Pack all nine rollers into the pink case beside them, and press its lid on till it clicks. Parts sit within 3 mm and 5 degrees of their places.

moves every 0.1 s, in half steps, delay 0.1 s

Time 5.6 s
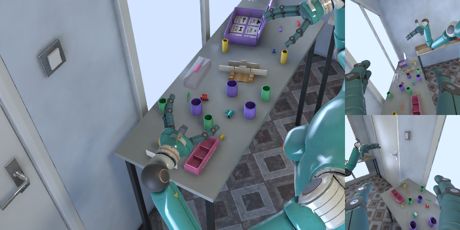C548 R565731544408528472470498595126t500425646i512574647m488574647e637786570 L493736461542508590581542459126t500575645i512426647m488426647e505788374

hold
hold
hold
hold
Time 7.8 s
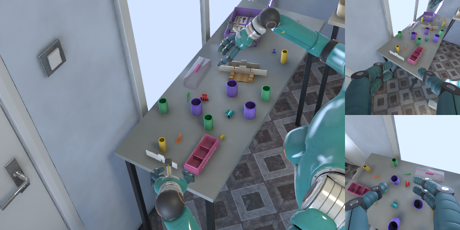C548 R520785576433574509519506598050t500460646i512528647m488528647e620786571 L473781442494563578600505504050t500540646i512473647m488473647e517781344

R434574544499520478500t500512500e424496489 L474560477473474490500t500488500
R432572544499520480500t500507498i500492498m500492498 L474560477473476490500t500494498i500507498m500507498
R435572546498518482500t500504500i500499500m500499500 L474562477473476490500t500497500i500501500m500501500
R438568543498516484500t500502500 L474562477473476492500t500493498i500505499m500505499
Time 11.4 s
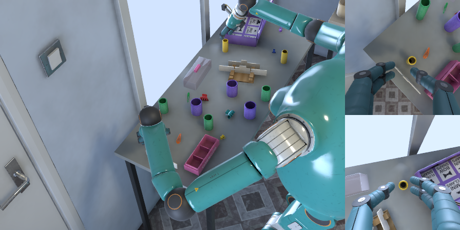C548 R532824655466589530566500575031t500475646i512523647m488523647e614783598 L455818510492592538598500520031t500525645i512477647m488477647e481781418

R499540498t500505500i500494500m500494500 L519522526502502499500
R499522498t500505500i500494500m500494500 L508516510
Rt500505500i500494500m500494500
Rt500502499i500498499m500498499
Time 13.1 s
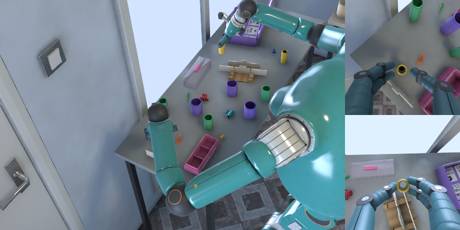C548 R526815629460589523550500587018t500482645i512517647m488517647e617787597 L460823516493592539598500519031t500525645i512477647m488477647e482785422

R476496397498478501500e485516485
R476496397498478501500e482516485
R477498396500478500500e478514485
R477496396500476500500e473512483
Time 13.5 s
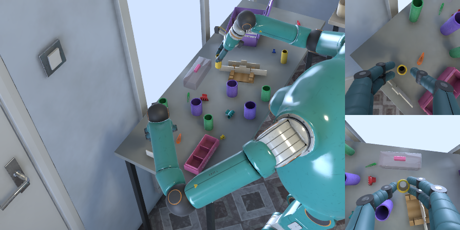C548 R521814605457589516535500594018t500482645i512517647m488517647e614791593 L460823516493592539598500519031t500525645i512477647m488477647e482785422

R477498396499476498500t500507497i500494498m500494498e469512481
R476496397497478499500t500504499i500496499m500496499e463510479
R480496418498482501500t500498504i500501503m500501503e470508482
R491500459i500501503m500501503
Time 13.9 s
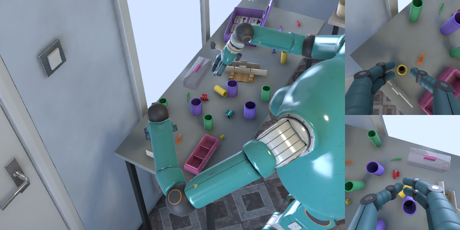C548 R516813582455589509519500598000t500493641i512508644m488508644e608794589 L460822516493592539598500519031t500525645i512477647m488477647e482785422

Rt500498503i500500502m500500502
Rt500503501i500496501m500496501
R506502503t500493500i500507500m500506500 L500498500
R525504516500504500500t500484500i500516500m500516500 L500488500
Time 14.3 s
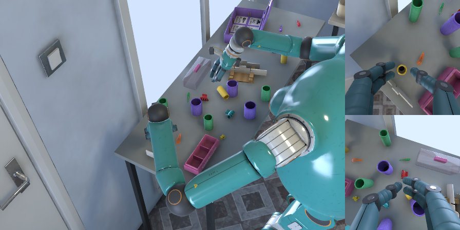C548 R514813577455589507515500599000t500491645i512508646m488508646e606795588 L460822516493592539598500519031t500525645i512477647m488477647e482785422

R547504531500510500500 L501484502
R572506547499514498500 L501498502
R586508558499516498500e585508513 L501514502
R592508559499518498500e591508507
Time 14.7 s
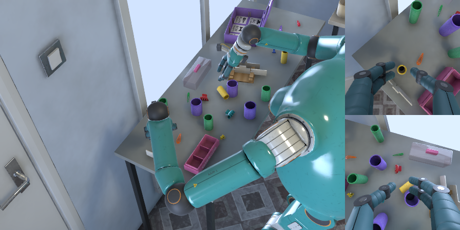C548 R524814583455589510521500598028t500477645i512522646m488522646e616795591 L460821517493592539598500519031t500525645i512477647m488477647e481784423

R592508559499520498500e591502505
R590508560499520498500e591496503
R590510560499520498500e590494498
R590510560499522498500e590492494
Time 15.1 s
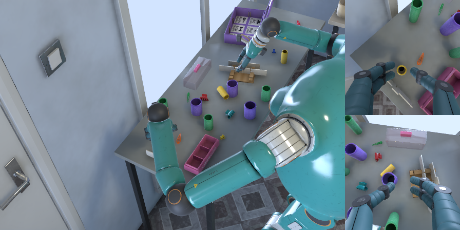C548 R545816597458589515535500594031t500476645i512524646m488524647e636796592 L460822517493592539598500519031t500525645i512477647m488477647e481784423

R590508560499522498500e587488489
R592508559501520497500e584486486
R592508559501520497500e581484481
R590510560499520498500e577484478 L502502499
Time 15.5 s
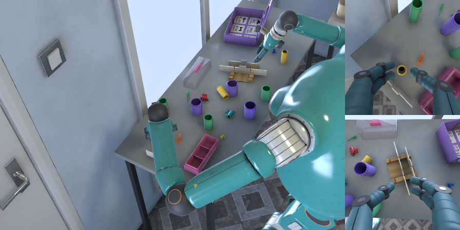C548 R565818610462590521549500587031t500476645i512524646m488524647e656794590 L460822517493592539598500519031t500525645i512477647m488477647e481784423

R588508561499520498500e571482475
R589514558499518498500e563486473
R580514554500516500500
R561522540499512498500
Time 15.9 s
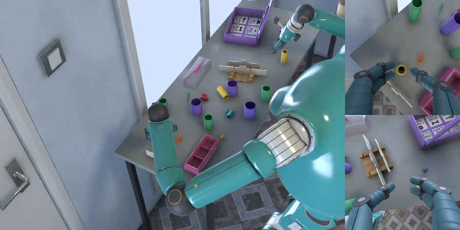C548 R585820624466590526562501579031t500476645i512524646m488524647e671790584 L460822517493592539598500519031t500525645i512477647m488477647e482784422

R539518526
R518512513502502499500
hold
hold
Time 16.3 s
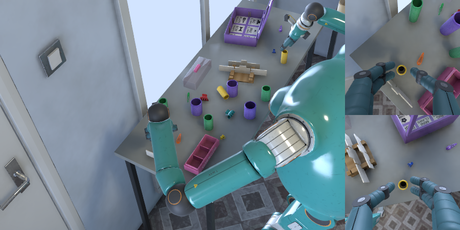C548 R595823630468591528566500575031t500476645i512524647m488524647e678789581 L460822517493592539598500519031t500525645i512477647m488477647e481785422

hold
R500500500
L500506500
L499528498
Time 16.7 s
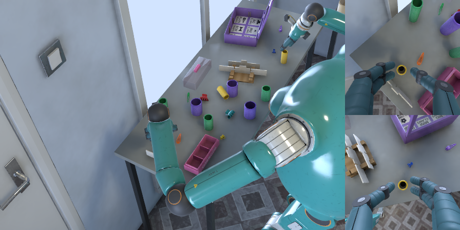C548 R595823630468591528566500575031t500476645i512524646m488524647e678789581 L460822517493592539598500519031t500525645i512477647m488477647e481785422

L499546498t500496500i500505500m500505500
L499548498
L500536500t500496500i500505500m500505500
L500520500t500496500i500505500m500505500
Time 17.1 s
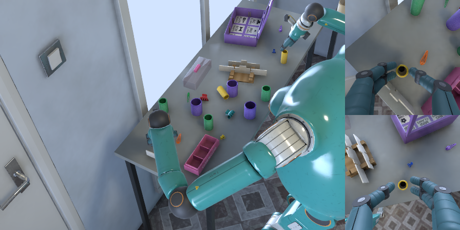C548 R595823630468591528566500575031t500476645i512524646m488524647e678789580 L460831516493592539598500519024t500522645i512481647m488481647e483787422

Lt500496500i500505500m500505500
Lt500501500i500505500m500505500
Lt500498499i500502499m500502499
Lt500493498i500504498m500504498
L500494500t500488496i500506497m500506497
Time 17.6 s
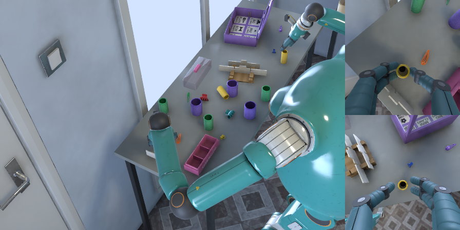C548 R595823630468591528566500575031t500476645i512524646m488524647e678789580 L460833516493592539598500519020t500522646i512484647m488484647e484788422

L500476500t500488496
L502454499500502500500i500508497m500508497
L510432492500508500500
L523424483500516500500e488470486
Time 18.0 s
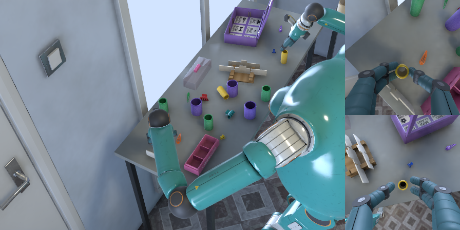C548 R595823630468591528566500575031t500476645i512524646m488524647e678789580 L460828516493592539598500518018t500519645i512484646m488484646e483786422

L544436467500522500500
L564458454500526500500
L573474446500528500500
L577482444499528498500
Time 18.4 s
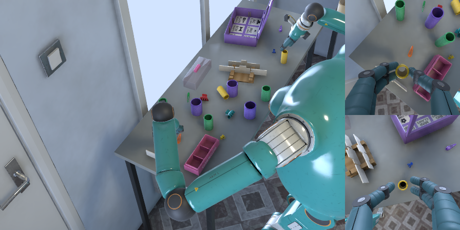C548 R595823630468591528566500575031t500476645i512524647m488524647e678789580 L469814510498592539600500503018t500519645i512484646m488484646e481780415

L575488445499526498500
L569496451500522500500e521490450
L551506463500514500500
L531510478499508498500
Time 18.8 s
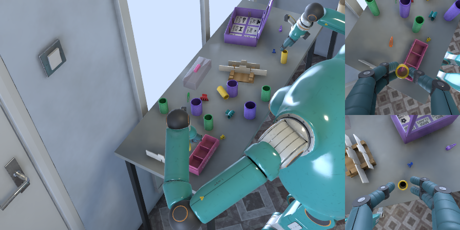C548 R595823630468590528566500575031t500476645i512524646m488524647e678789580 L486812498506592539599501484018t500519645i512484646m488484646e485776402

L513506491
hold
L500502500
hold
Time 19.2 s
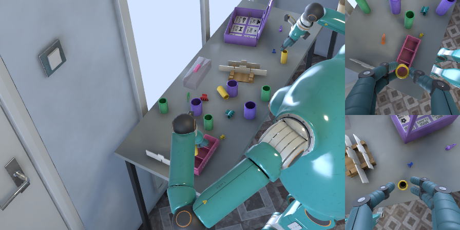C548 R595823630468591528566500575031t500476645i512524647m488524647e678789580 L490813495508592538598500480018t500519645i512484646m488484646e487776399

R500506500 L500504500
R499526498 L498514501496500502500
R498544496t500505500i500495500m500495500 L498522501494500501500
R499546498 L500524500
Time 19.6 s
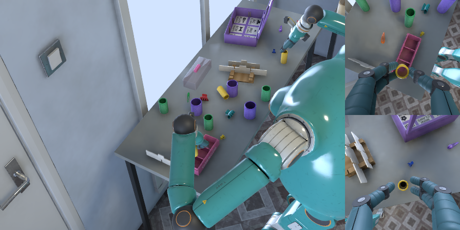C548 R595827630468591528566500575031t500476645i512524647m488524647e678790580 L490815495507593536598500480018t500519645i512484646m488484646e487776399

R500534500t500505500e497518486 L500528500
R502518499t500505500i500495500m500495500 L500538500
Rt500505500i500495500m500495500 L502548499
Rt500501500i500499500m500499500 L502554499
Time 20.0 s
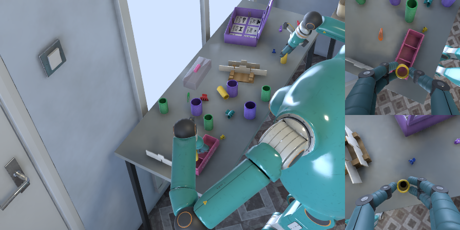C548 R595833630468590528566500575020t500481646i512518647m488519647e677793577 L490823495507593535598500480018t500519645i512484646m488484646e488779400

Rt500504498i500497499m500497499 L500550500
Rt500508496i500494497m500494497 L500538500
R500494500t500511495i500492497m500492497 L500524500t500493498i500505499m500505499
R500472500 L500512500t500498500i500501500m500501500
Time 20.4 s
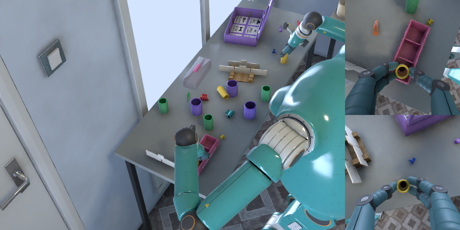C548 R595833629468591528566500575018t500482645i512517646m488518646e677793577 L490832495507593536598500480018t500519645i512484646m488484646e491784399

R495446496500498500500 Lt500501500i500499500m500499500
R481430478500492500500t500510497 L499506498t500503500i500498500m500497500
R465428457500486500500 L500500500t500504500i500496500m500496500
R449446437500484500500e471494527 L500476500500498500500t500504500i500496500m500496500
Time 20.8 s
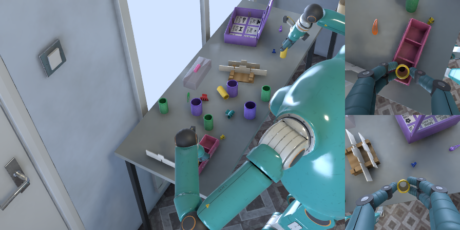C548 R592821626467590527563500578018t500483645i512517646m488518646e677789581 L490833495507593536598500480022t500521645i512482646m488482646e491784399

R439470422500482500500e461508524 L496448505501496502500t500502500i500495500m500496500
R433486416498480501500e454514520 L488428520503492501500t500501500m500497500
R432494414498480501500e447516520 L478424539502486499500
R432498414500478500500e440518519 L464446563502482499500
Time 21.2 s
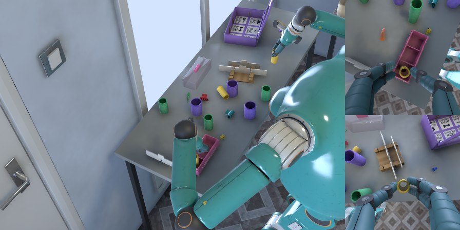C548 R578815609463590522551500586018t500483645i512517646m488518646e670789586 L488821498505593537599501485029t500524645i512477646m488478647e488781401

R433498416500478500500e433520519 L454472582502480499500t500501500i500499500m500499500
R433494416498478501500e425520516 L449486590504480500500
R433496416498478501500e417522511 L449494590504480500500
R432496414500478500500e415512512 L449498590503480501500
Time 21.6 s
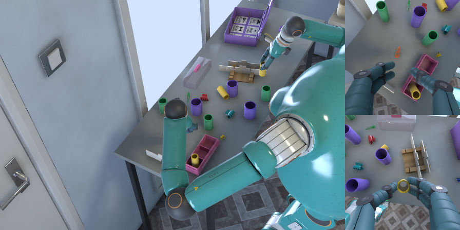C548 R563814590461591516537500593018t500483645i512517646m488518646e655793590 L478815515500592539600500500031t500525645i512477647m488477647e482783418

R432496414500476500500e415494519 L449500590503482501500
R433496416498476501500e412496514 L450500589503482501500
R435498415497478499500e408492511 L456502581503484501500
R435496415498478501500e405488506 L464500563504490503500
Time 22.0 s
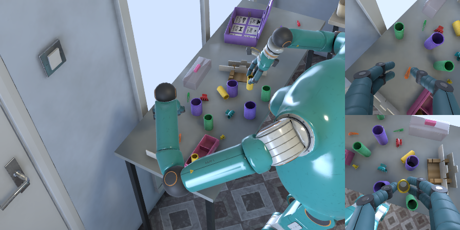C548 R548813571459591509520500598018t500483645i512517646m488518646e635794593 L467815535495591540599500514031t500525645i512476647m488477647e479784438

R432496414500476500500e403488498 L475502541504494503500
R432498414500476500500e403482494 L489506517
R433494416498478501500e405484484
R433496416498478501500 L500500500500500500500
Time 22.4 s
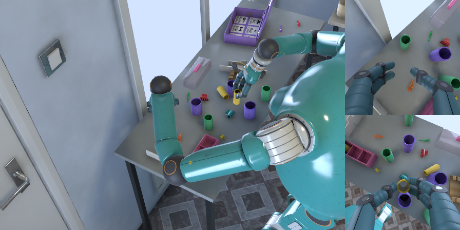C548 R533812551458591502502499600018t500483645i512517646m488518646e613791593 L462815543492591541598500518031t500525645i512476647m488477647e479783447

R433498416498478501500
R432494414500478500500
R432496414500480500500e415492449
R432496414498480501500e422492445
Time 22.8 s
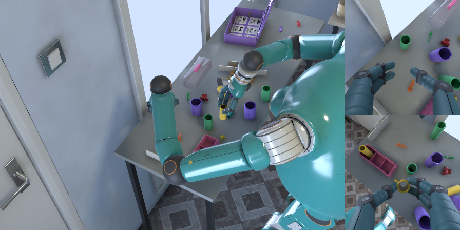C548 R518812532459591494486500599018t500483645i512517646m488518646e593789586 L462815543492591541598500518031t500525645i512476647m488477647e479783447

R433498416498480501500e428488444
R437500418501482502500e433484443
R440504423501484502500e442484445
R454510441500488500500e462492455
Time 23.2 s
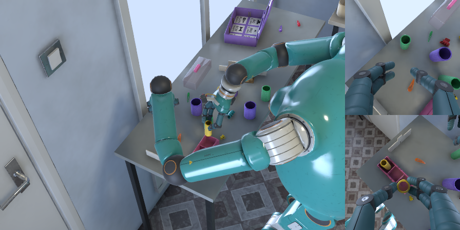C548 R504812514460591489472500596018t500483645i512517646m488518646e576786573 L462815543492591541598500518031t500525645i512476647m488477647e479783447

R471512463498494501500
R487508484
hold
R500500500
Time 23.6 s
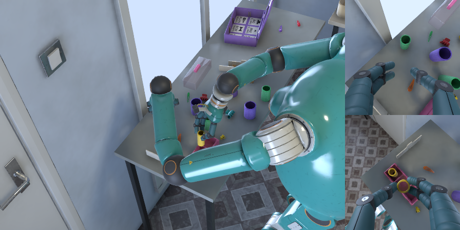C548 R498814507460591486468500595018t500483645i512517646m488518646e570785566 L462815543492591541598500518031t500525645i512476647m488477647e479783447

hold
R500502500502500499500
R499506498503500496500
R498514496503500494500
R498522496
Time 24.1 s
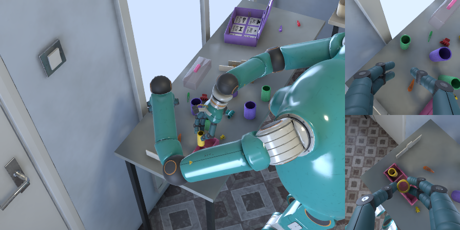C548 R498814506461591487468500595018t500483645i512517646m488518646e570785565 L462815543492591541598500518031t500525645i512476647m488477647e479783447

R499528498
R500538500
R501546502
R501552502
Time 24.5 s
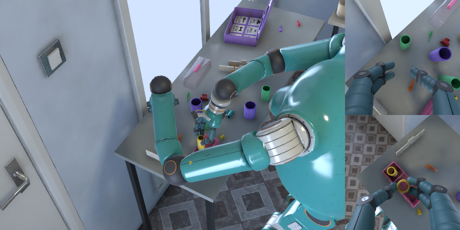C548 R498821506463592488468499595018t500483645i512517646m488518646e570786564 L462815543492591541598500518031t500525645i512476647m488477647e479783447

R500550500
R500538500
R502524499t500506498i500495499m500495499
R500514500t500501500i500499500m500499500e504510495
